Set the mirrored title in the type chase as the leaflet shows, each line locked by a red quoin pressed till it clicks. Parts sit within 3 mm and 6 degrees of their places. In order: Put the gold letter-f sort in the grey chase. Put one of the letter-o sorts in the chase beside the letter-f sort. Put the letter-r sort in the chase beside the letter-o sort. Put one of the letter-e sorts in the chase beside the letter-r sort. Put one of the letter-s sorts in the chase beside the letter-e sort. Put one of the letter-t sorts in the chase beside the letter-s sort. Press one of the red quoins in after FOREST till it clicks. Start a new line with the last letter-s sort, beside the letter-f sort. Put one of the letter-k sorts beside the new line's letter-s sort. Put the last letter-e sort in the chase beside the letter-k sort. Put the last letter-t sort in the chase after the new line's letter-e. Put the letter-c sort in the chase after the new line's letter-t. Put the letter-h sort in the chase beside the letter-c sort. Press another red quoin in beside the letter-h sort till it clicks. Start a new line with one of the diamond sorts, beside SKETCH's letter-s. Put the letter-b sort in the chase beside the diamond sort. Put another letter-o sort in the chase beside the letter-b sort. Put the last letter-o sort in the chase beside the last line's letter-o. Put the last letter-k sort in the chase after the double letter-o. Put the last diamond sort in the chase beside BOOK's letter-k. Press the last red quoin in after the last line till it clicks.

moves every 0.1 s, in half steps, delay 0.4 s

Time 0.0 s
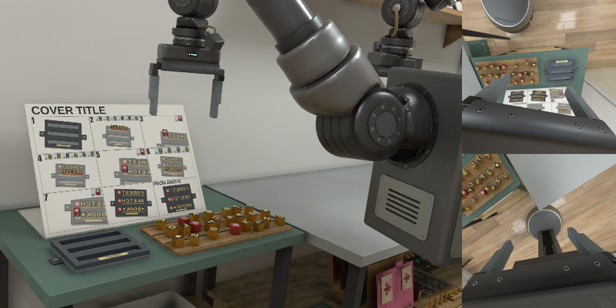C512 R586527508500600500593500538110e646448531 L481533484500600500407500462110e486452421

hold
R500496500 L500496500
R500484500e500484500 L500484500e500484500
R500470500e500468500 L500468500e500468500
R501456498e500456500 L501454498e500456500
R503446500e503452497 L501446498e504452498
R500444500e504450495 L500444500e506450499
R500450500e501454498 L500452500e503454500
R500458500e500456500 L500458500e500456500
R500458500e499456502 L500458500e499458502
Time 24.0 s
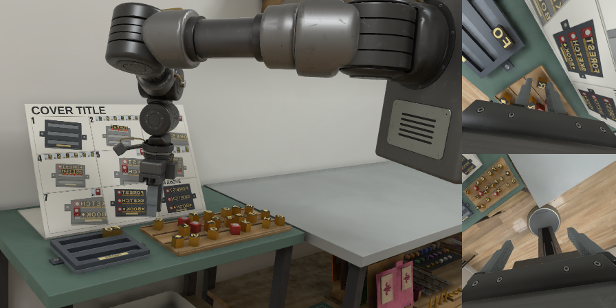C512 R586497509500600500593500538110e646418532 L467595516500600500516500599029e462500461

L502508501
L500524500
L500532500
L500526500
L500514500500498500471
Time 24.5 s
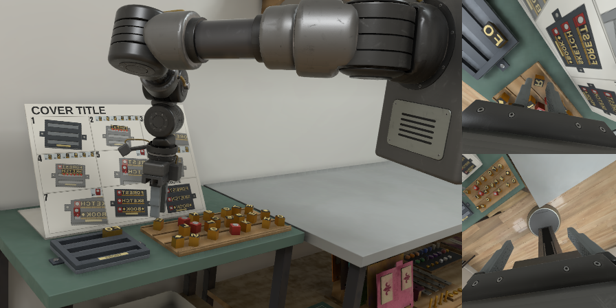C512 R586497508500600500593500538110e646418532 L468596517500600500520500598029e463500462

L500506500
L500502500500500500500
hold
L500494500
L500482500
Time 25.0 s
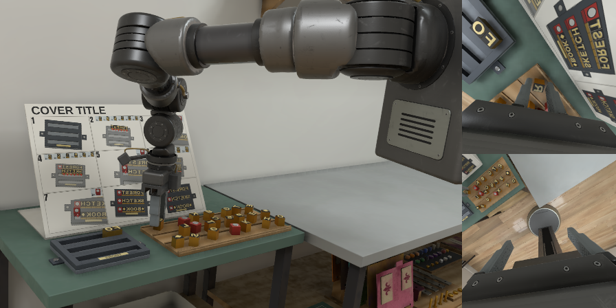C512 R586497508500600500593500538110e646418532 L468601517500600500520500598025e464504464

L500468500
L501458498
L495458493500494500500
L484466484500484500500
L464480468500466500500
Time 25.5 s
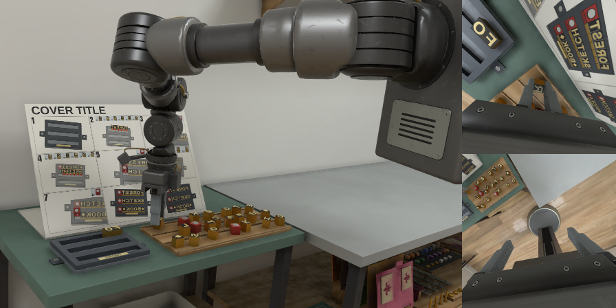C512 R586497508500600500593500538110e646418532 L468600517500600500520500598020e464503463

L441488446500444500500
L423494430500430500500e479492428
L418496424500424500500
L424500429500428500500
L432504435500434500500
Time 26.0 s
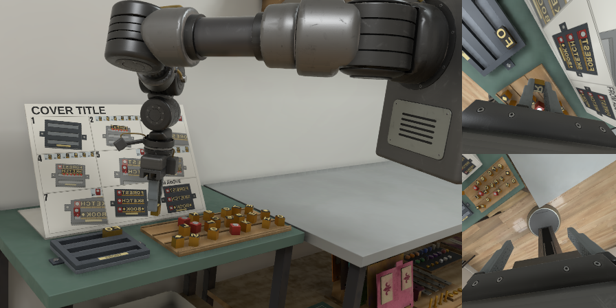C512 R586497508500600500593500538110e646418532 L465592514500600500508500600020e461499458

L446508452500450500500
L463516466499466502500
L481522482499482502500
L492522494
L498516499500498500500
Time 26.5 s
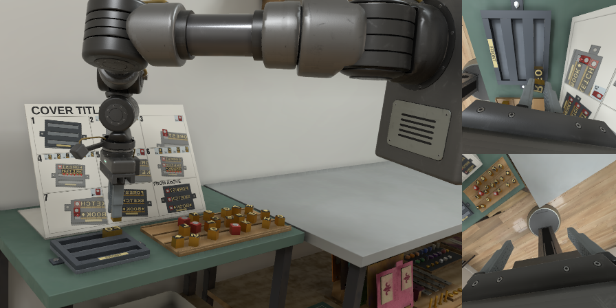C512 R586497508500600500593500538110e646418531 L446592496500600500449500586020e457499442

L502506501
hold
hold
hold
L500504500
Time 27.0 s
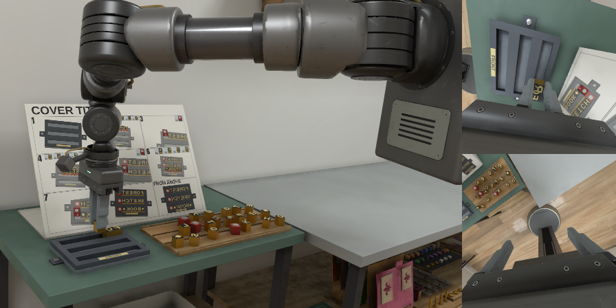C512 R586497508500600500593500538110e646418531 L440596492500600500436500577020e457501440

L500510500
L501518498
L503520500
L503520503
L505516504
L505508504
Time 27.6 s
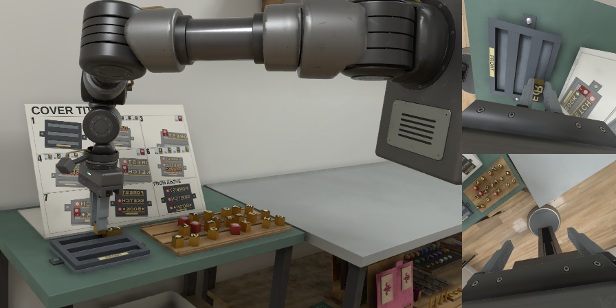C512 R586497508500600500593500538110e646418531 L441597492500600500436500577020e457501440

L503502503
hold
hold
L503502503500500500510
L503502503500500500509
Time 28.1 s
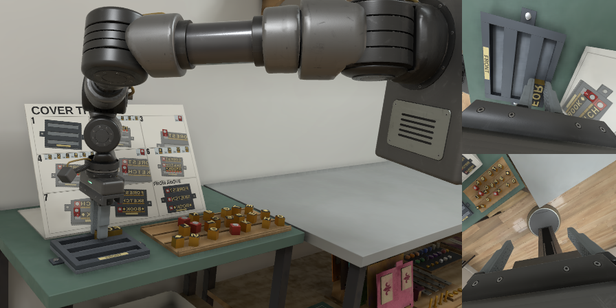C512 R586497508500600500593500538110e646418531 L441602492500600500436500576020e458504441

hold
hold
L500488497
L500470497
L506460505501506498500
L520466517500518500500
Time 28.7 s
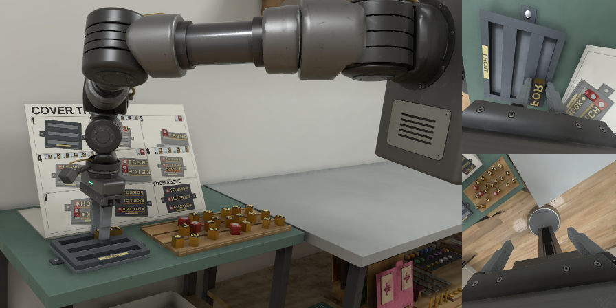C512 R586497508500600500593500538110e646418531 L441602492500600500436500576029e458504442

L543478536500538500500e502484525
L572486557500560500500
L590492573500576500500
L599496578500582500500
L600498580500584500500
